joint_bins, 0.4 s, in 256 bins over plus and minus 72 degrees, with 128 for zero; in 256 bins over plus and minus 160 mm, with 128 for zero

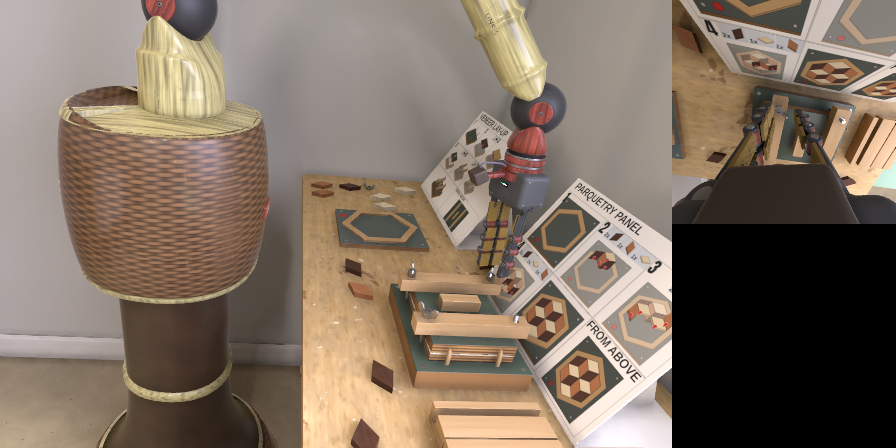R joints 14 32 40 70 0 37 -32, 648 -157 141, 1 -1 -100, 31 -95 1, 32. Torso joints 395. Base. Camera 326 -933 556, 3 90 -43, 99 2 10

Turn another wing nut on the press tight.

127 127 128 129 129 127 87 62 128 128 128 128
